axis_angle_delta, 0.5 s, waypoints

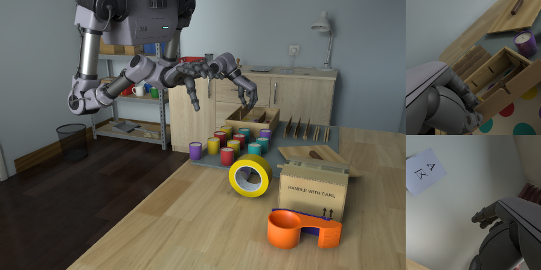R 475 -245 295, 80 -29 -53, 53 -7 84, 96, tips 15 -12 123, 26 105 124, 5 106 125, -16 106 122, -40 102 103. L 336 302 108, 4 5 -100, -99 -16 -5, 0, tips 15 -41 124, 21 -53 126, 5 -52 125, -12 -42 56, -28 -39 51. Base. Camera 979 -981 496, -54 77 -35, 82 57 -2

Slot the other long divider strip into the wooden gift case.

right position: 0.0 0.0 0.0
left position: 0.1 -0.3 -1.8; rotation: 0.31 0.91 0.28 0.8; thumb: 0.3 -2.4 -1.1; index: -0.1 1.5 -0.7; middle: 0.0 0.9 -0.5; ring: 0.0 -0.1 0.0; little: 0.0 -0.1 0.0
base: 0.0 0.0 0.0
